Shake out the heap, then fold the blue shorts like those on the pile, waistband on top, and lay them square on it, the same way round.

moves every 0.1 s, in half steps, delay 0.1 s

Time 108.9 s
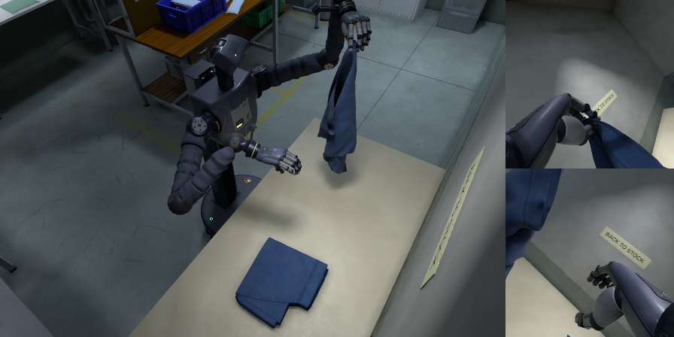C550 R520740445555582481578442475062t515508625i521585626m504585625r488586622l473587610e416758424 L575658504510571430490571570000t520454622i531444626m504450624r487453622l473451609e571715581

hold
hold
hold
hold
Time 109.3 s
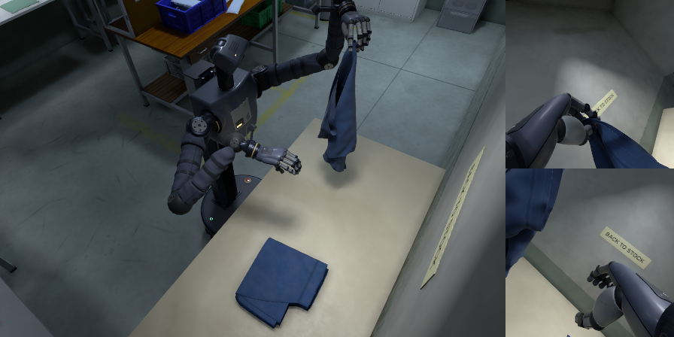C550 R520740445555582481578442475062t515508625i521585626m504585625r488586622l473587610e416758424 L575658504510571430490571570000t520454622i531444626m504450624r487453622l473451609e571715581

hold
hold
hold
hold
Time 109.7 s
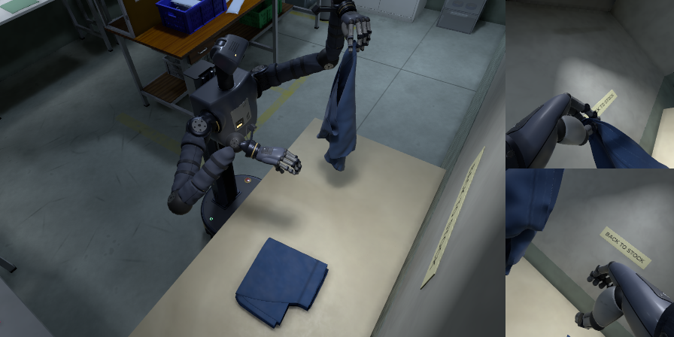C550 R520740445555582481578442475062t515508625i521585626m504585625r488586622l473587610e416758424 L575658504510571430490571570000t520454622i531444626m504450624r487453622l473451609e571715581

hold
hold
hold
hold
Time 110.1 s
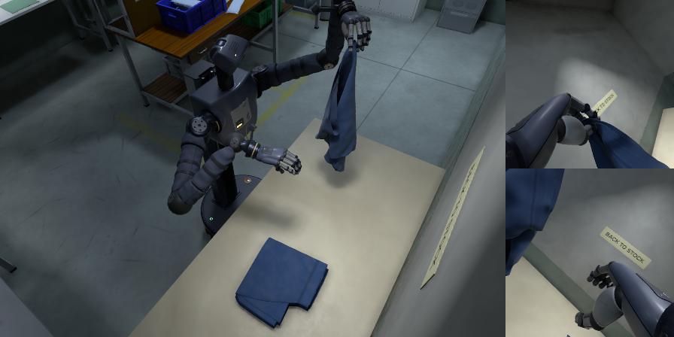C550 R520740445555582481578442475062t515508625i521585626m504585625r488586622l473587610e416758424 L575658504510571430490571570000t520454622i531444626m504450624r487453622l473451609e571715581

hold
hold
hold
hold
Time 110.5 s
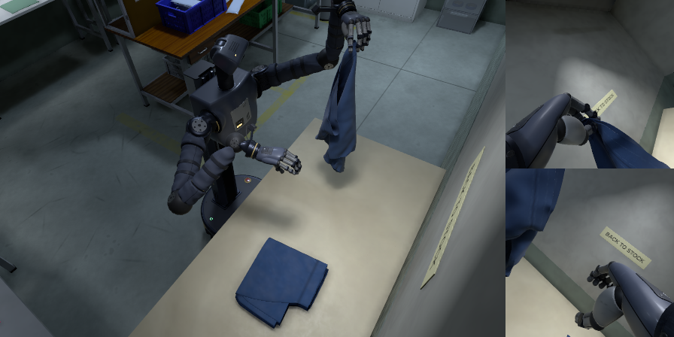C550 R520740445555582481578442475062t515508625i521585626m504585625r488586622l473587610e416758424 L575658504510571430490571570000t520454622i531444626m504450624r487453622l473451609e571715581

hold
hold
hold
hold
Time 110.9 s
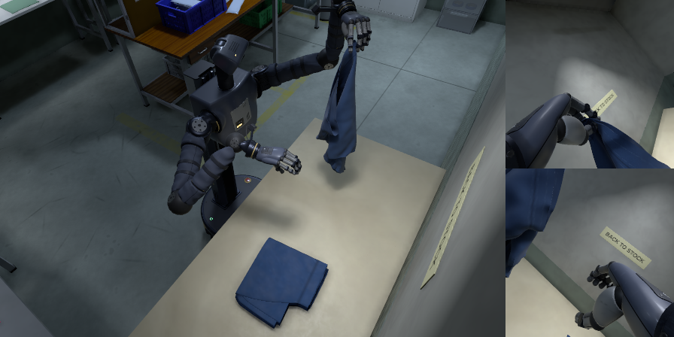C550 R520740445555582481578442475062t515508625i521585626m504585625r488586622l473587610e416758424 L575658503510571430490571570000t520454622i531444626m504450624r487453622l473451609e571715581

hold
hold
hold
hold
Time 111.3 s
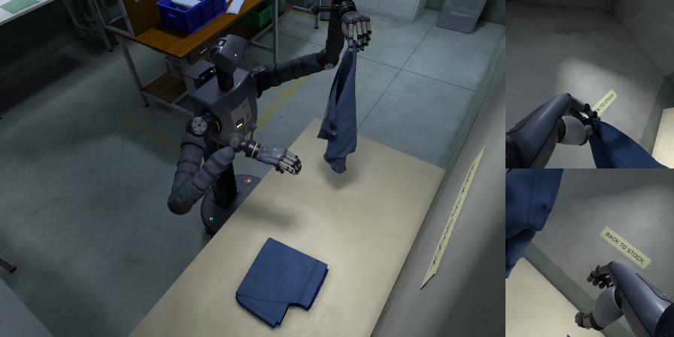C550 R520740445555582481578442475062t515508625i521585626m504585625r488586622l473587610e416758424 L575658503510571430490571570000t520454622i531444626m504450624r487453622l473451609e571715581

hold
hold
hold
hold
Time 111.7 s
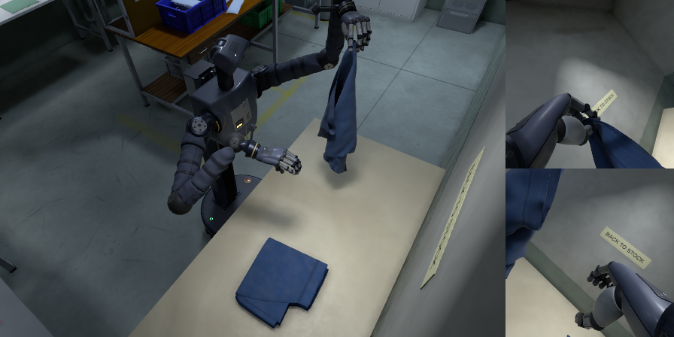C550 R520740445555582481578442475062t515508625i521585626m504585625r488586622l473587610e416758424 L575658504510571430490571570000t520454622i531444626m504450624r487453622l473451609e571715581

hold
hold
hold
hold
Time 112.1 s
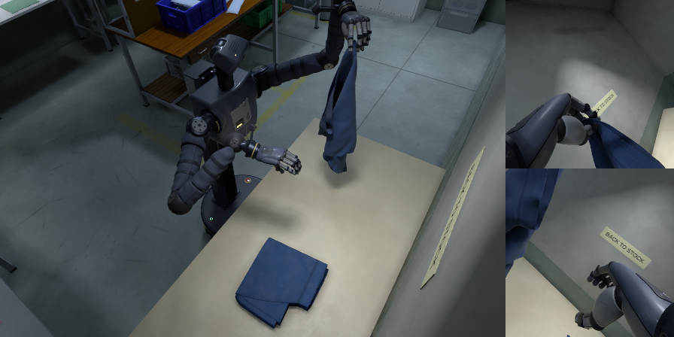C550 R520740445555582481578442475062t515508625i521585626m504585625r488586622l473587610e416758424 L575658504510571430490571570000t520454622i531444626m504450624r487453622l473451609e571715581

hold
hold
hold
hold
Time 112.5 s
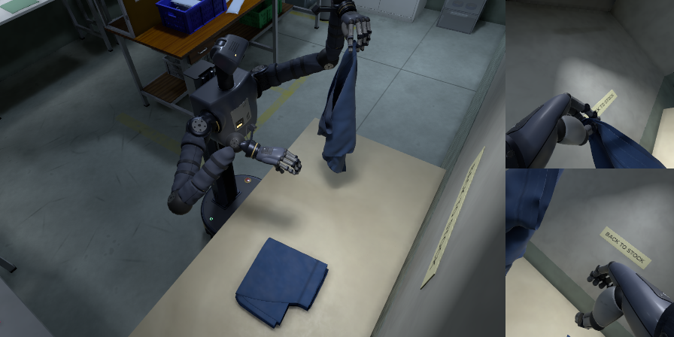C550 R520740445555582481578442475062t515508625i521585626m504585625r488586622l473587610e416758424 L575658504510571430490571570000t520454622i531444626m504450624r487453622l473451609e571715581

hold
hold
hold
hold
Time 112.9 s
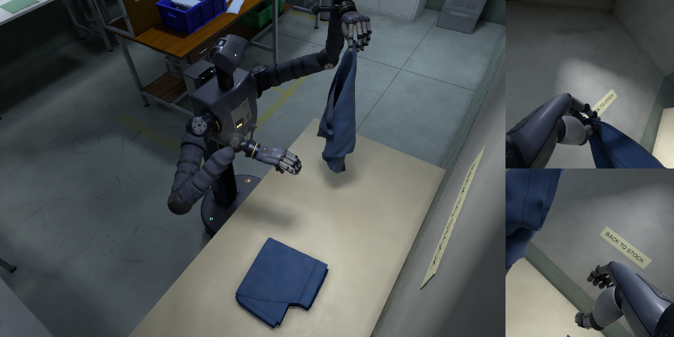C550 R520740445555582481578442475062t515508625i521585626m504585625r488586622l473587610e416758424 L575658504510571430490571570000t520454622i531444626m504450624r487453622l473451609e571715581

hold
hold
hold
hold
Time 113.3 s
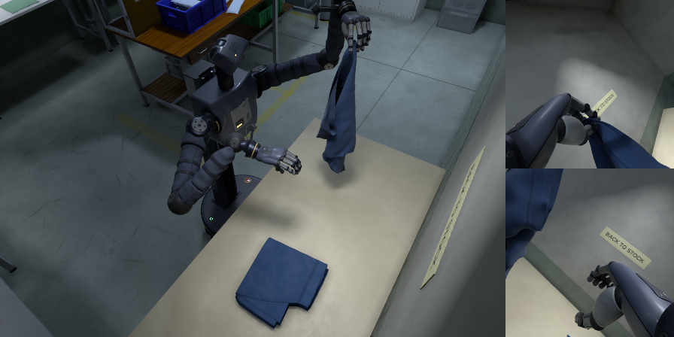C550 R520740445555582481578442475062t515508625i521585626m504585625r488586622l473587610e416758424 L575658504510571430490571570000t520454622i531444626m504450624r487453622l473451609e571715581

hold
hold
hold
hold
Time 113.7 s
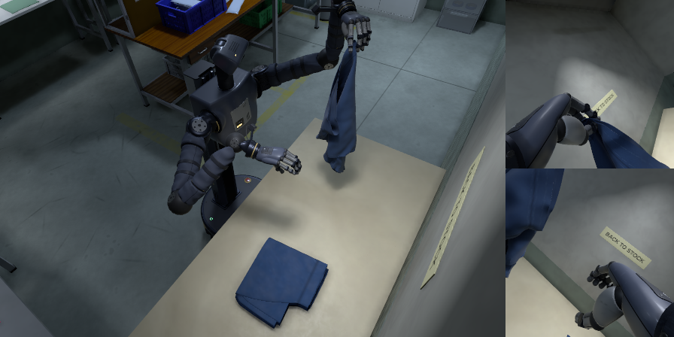C550 R520740445555582481578442475062t515508625i521585626m504585625r488586622l473587610e416758424 L575658504510571430490571570000t520454622i531444626m504450624r487453622l473451609e571715581

hold
hold
hold
hold
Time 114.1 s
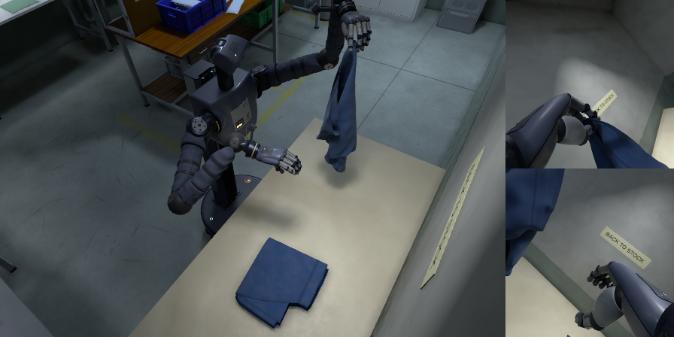C550 R520740445555582481578442475062t515508625i521585626m504585625r488586622l473587610e416758424 L575658504510571430490571570000t520454622i531444626m504450624r487453622l473451609e571715581

hold
hold
hold
R504498500514498499500
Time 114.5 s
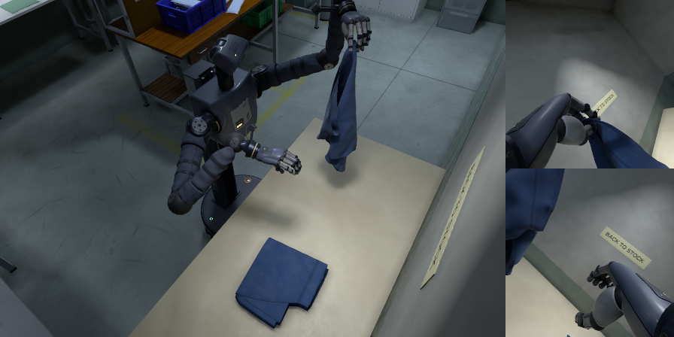C550 R520740445555582481578442475062t515508625i521585626m504585625r488586622l473587610e416758424 L575658504510571430490571570000t520454622i531444626m504450624r487453622l473451609e571715581

R508498501526494496500
R512498499531492495500
R512498499530494497500
R516498501530494497500
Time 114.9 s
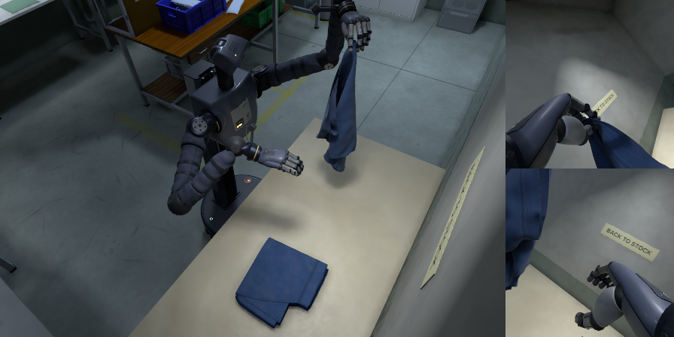C550 R521740445557582496577445468062t515508625i521585626m504585625r488586622l473587610e415760425 L576658504510571430490571570000t520454622i531444626m504450624r487453622l473451609e571715581

R518496501530492497500
R520496502530492497500
R520498504531494495500
R522498504531494495500
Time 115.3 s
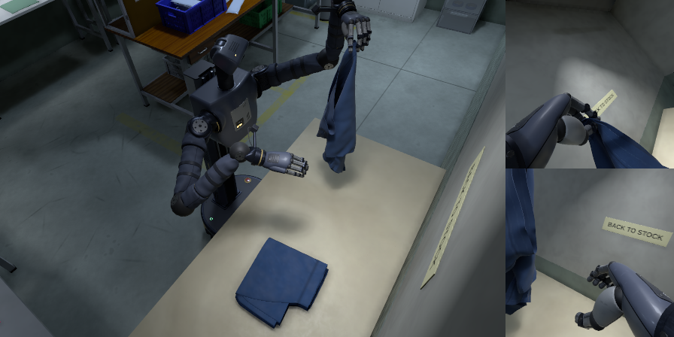C550 R526739447559578521578452460062t515508625i521585626m504585625r488586622l473587610e418762425 L576658504510571430490571570000t520454622i531444626m504450624r487453622l473451609e571715581

R524498504530494497500
R526496504530494497500
R526498504530494497500
R526498504530492497500
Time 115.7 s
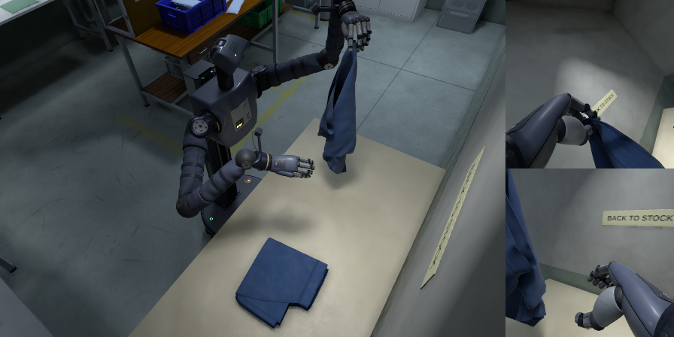C550 R532738448559569542579461453062t515508625i521585626m504585625r488586622l473587610e422766425 L575658504510571430490571570000t520454622i531444626m504450624r487453622l473451609e571715581

R526498504531492495500
R526498506531494495500
R526500506530494497500
R526500506530494497500
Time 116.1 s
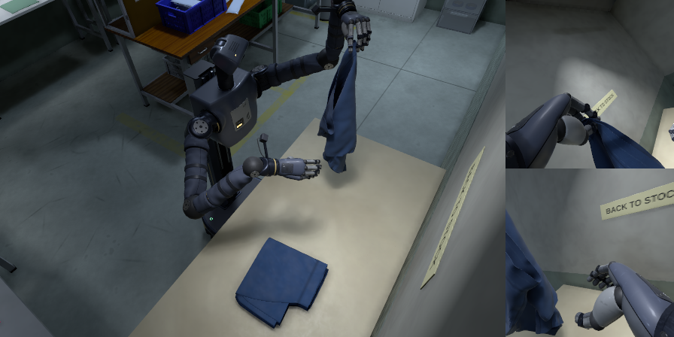C550 R538737450558555560581470449062t515508625i521585626m504585625r488586622l473587610e427770426 L575658503510571430490571570000t520454622i531444626m504450624r487453622l473451609e571715581

R526498506530494497500
R526498506530494497500
R524500504531494495500
R524500504531494495500
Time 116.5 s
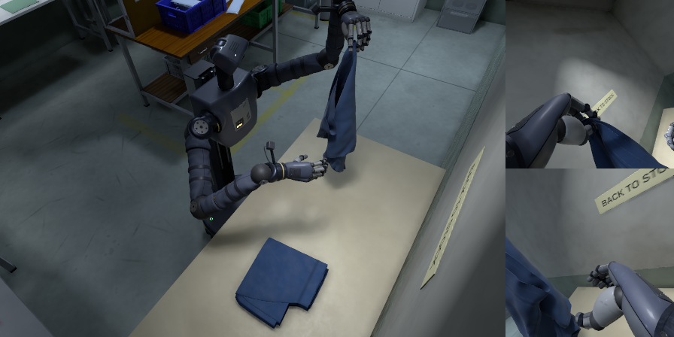C550 R543737452556540572582479447062t515508625i521585626m504585625r488586622l473587610e433775428 L576658504510571430490571570000t520454622i531444626m504450624r487453622l473451609e571715581

R522500506530492497500
R519500508530492497500
R520500506530494497500
R518502503530494497500
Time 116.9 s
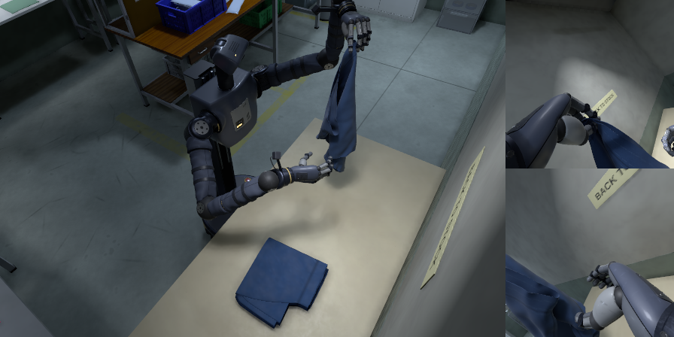C550 R548736453553520583585488448062t515508625i521585626m504585625r488586622l473587610e438780431 L576658503510571430490571570000t520454622i531444626m504450624r487453622l473451609e571715581

R516502505531494495500
R514502505530494497500
R512502503526494496500
R506500500516496497500
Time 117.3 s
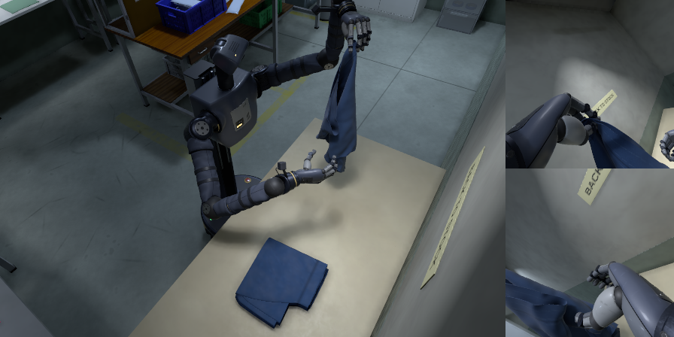C550 R552735454548496587587499451062t515508625i521585626m504585625r488586622l473587610e443786435 L576658503510571430490571570000t520454622i531444626m504450624r487453622l473451609e571715581

hold
R498500502
R498500502500500500500
hold
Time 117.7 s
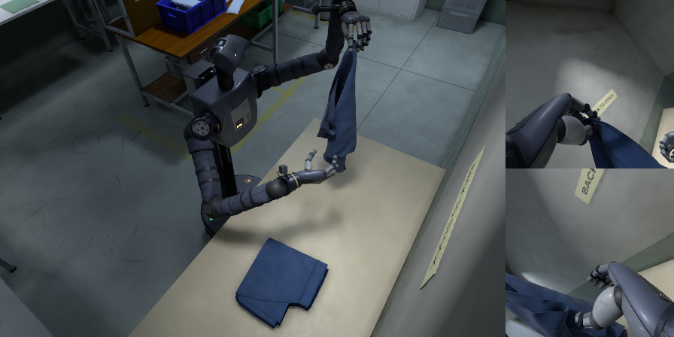C550 R552735454547491588588500452062t515508625i521585626m504585625r488586622l473587610e444788436 L575658504510571430490571570000t520454622i531444626m504450624r487453622l473451609e571715581

hold
hold
hold
hold
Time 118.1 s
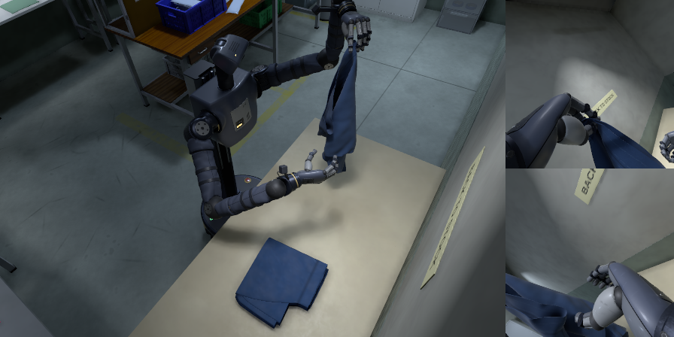C550 R552735454547491588588500452062t515508625i521585626m504585625r488586622l473587610e444788436 L576658504510571430490571570000t520454622i531444626m504450624r487453622l473451609e571715581

hold
hold
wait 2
R504500504502490500500
R507500509504478500500t500501500
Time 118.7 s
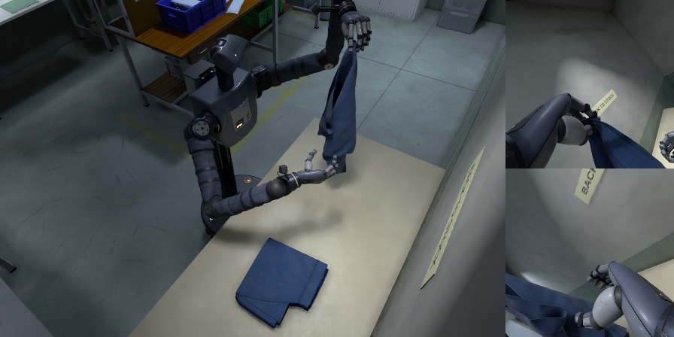C550 R552735454547491588588500452062t515508625i521585626m504585625r488586622l473587610e444788436 L576658504510571430490571570000t520454622i531444626m504450624r487453622l473451609e571715581

R509498513504474498500l499501499
R511498515504474498500
R511498517504474498500l500500499
R510496519504474498500
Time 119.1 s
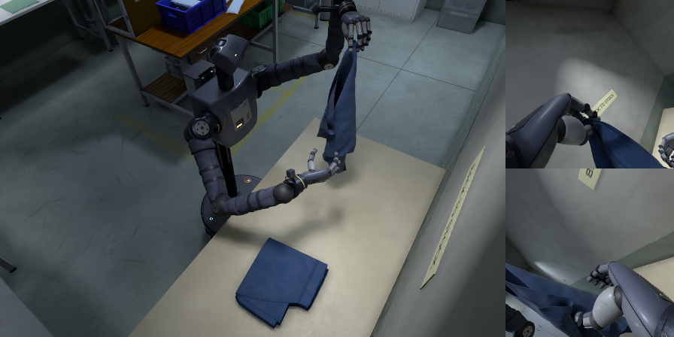C550 R553735457531488594595501469061t515509625i521585626m504585625r488586622l472588609e452788439 L576658503510571430490571570000t520454622i531444626m504450624r487453622l473451609e571715581

R510496521504474498500m500499500
R512496521504474498500
R512498523504476500500l500500501
R512498523504476500500r500499500
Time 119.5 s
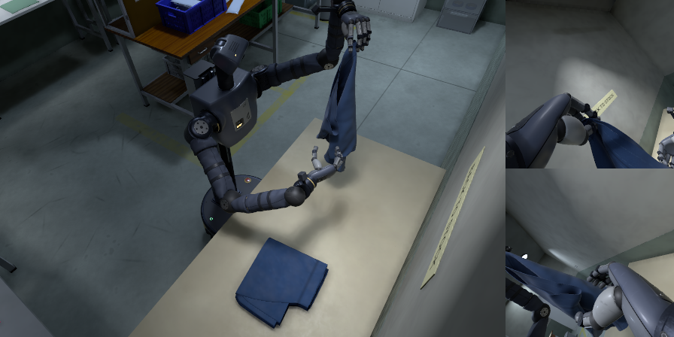C550 R555734462511484598599501489061t515509625i521585626m504585625r488586622l473587609e462785442 L575658503510571430490571570000t520454622i531444626m504450624r487453622l473451609e571715581

R512496523504474500500i500499500
R512498525504474498500
R510498525504474498500
R508496523504476500500i500501500l500499500
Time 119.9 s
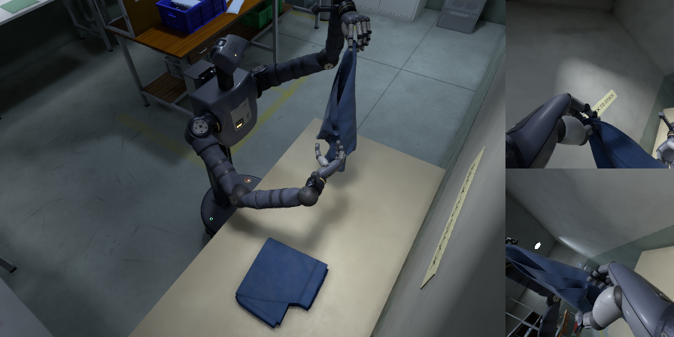C550 R557734467492481598600500508061t515509625i521585626m504585625r488585622l473587610e471781445 L575658504510571430490571570000t520454622i531444626m504450624r487453622l473451609e571715581

R502494524502486500500t500505500i500498500m500498500
R496494528t500501500i500499500m500499500l499500499
R492494529
R489492531
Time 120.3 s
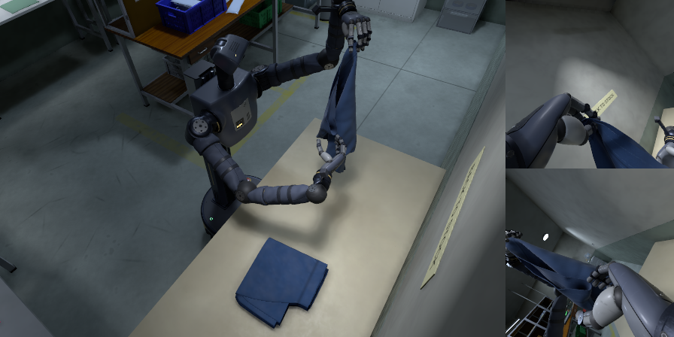C550 R558733472480479596598500520057t515511625i521583626m504583625r488585622l473586609e476779448 L576658504510571430490571570000t520454622i531444626m504450624r487453622l473451609e571715581

R489492533
R489492533l500499500
R487492531
R488492529r500499500
